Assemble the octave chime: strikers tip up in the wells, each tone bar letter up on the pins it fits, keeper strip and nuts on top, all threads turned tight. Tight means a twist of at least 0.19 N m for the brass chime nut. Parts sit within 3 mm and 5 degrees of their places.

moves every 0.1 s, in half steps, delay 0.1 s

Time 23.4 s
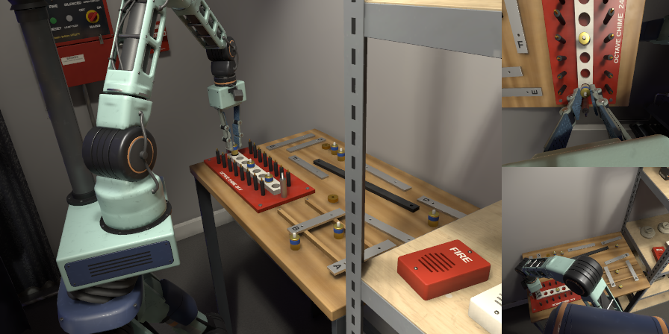C526 R475631558500600500425500434020e451509491

R500514500
R500510500
hold
hold
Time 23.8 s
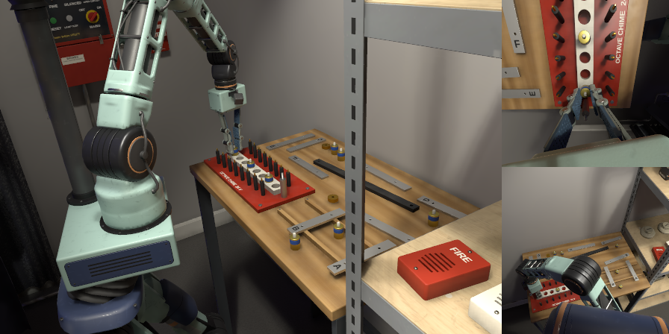C526 R475633558500600500425500434020e451509492

hold
R500506500
R500512500500500500510
R500508500500500500509
R500502500
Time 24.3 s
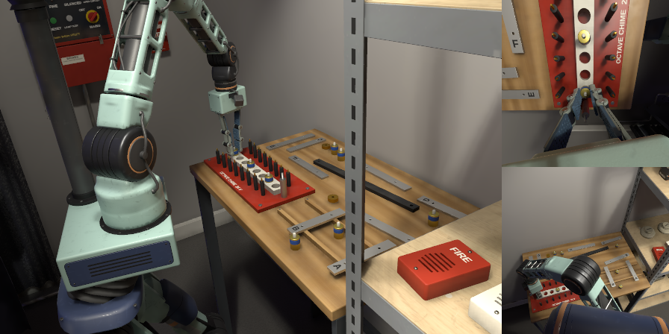C526 R475635558500600500425500434026e452510493

hold
R500496500
R500478500
R504456500500502500500
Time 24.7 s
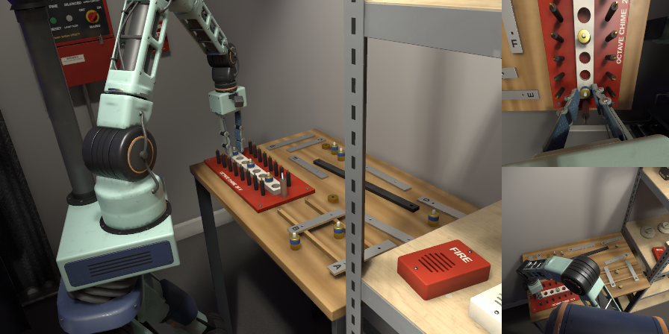C526 R475634558500600500425500434030e451509492

R526440501
R554438499
R584460498
R600488498500500500508
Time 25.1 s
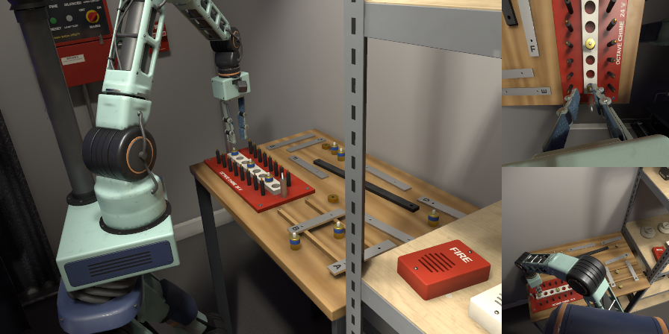C526 R483622558500600501425500434030e453508488

R608502498
R606502498
R606500498
R608500498
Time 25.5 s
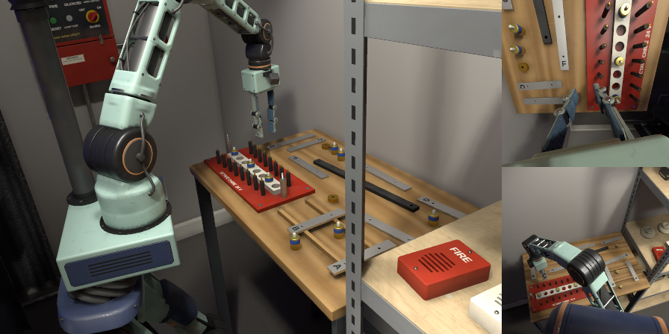C526 R503622558500600500425500434038e461512491

R608500498
R608502498
R608502498
R604502498
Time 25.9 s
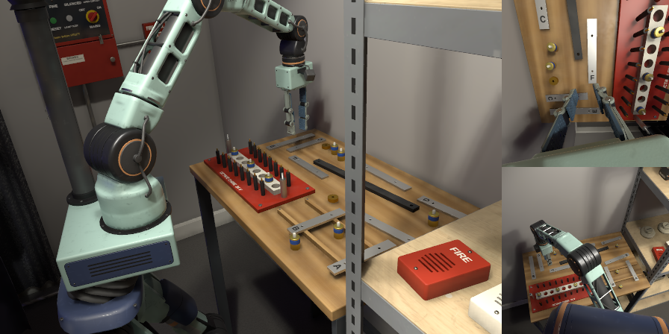C526 R530622557499600500425500434038e477525495

R598512498
R586524498
R556534499
R524536500500498498500
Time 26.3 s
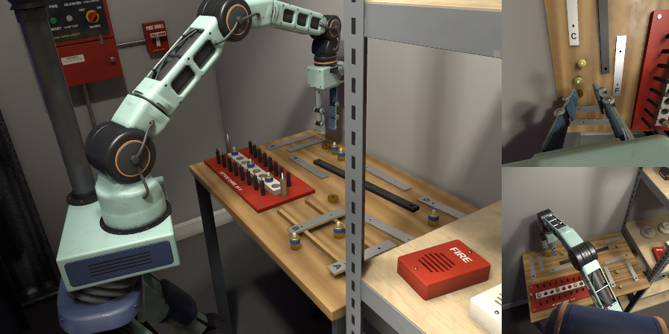C526 R549625557499600500425500434038e487538498

R506522502
hold
hold
R498500500
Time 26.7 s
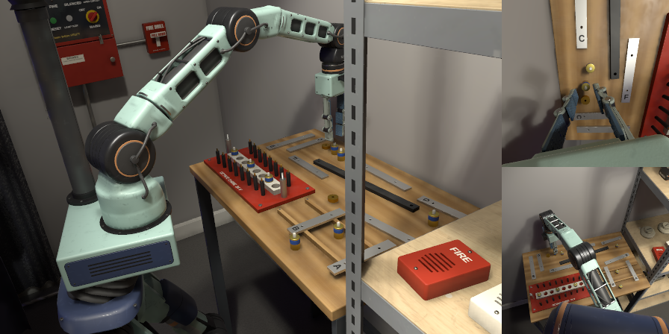C526 R551629557500600500425500434038e488539498

R498502500
R500514500
R500526500
R500536500
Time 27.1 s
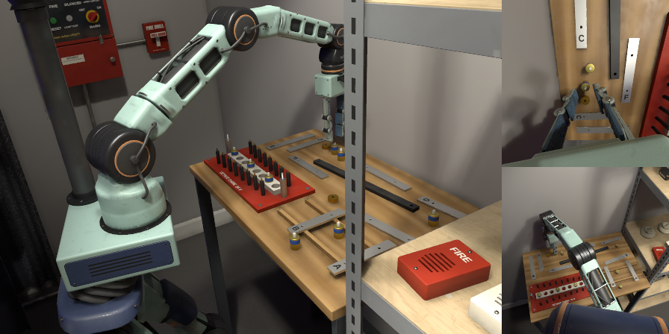C526 R551631557500600500425500434038e488540499

R498534500
R500526502
R500516502
R500508500
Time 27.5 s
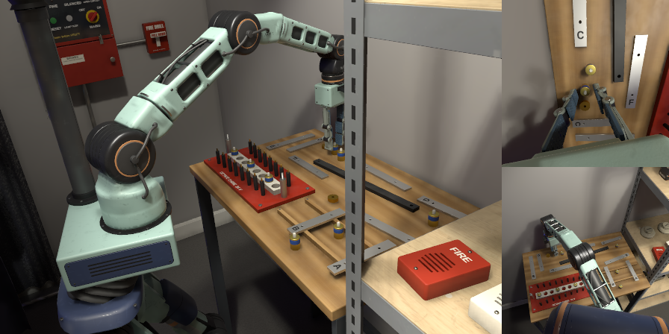C526 R551637557500600500425500434038e489542500

hold
hold
R500500500500502500475
hold
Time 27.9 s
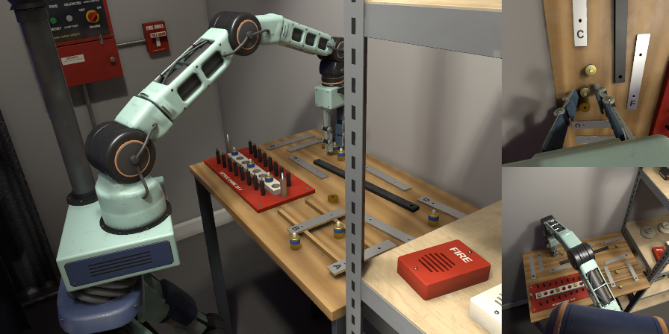C526 R551638557500600500425500434037e489542500

hold
hold
hold
hold
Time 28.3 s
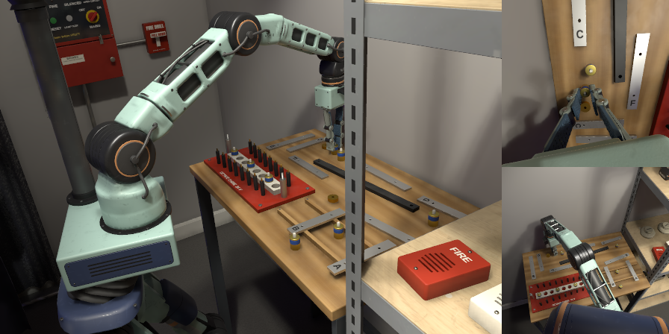C526 R551638557500600500425500434020e489542500

R500496500
R500478500500500500490
R498452500
R484426498
R464414497e472446479
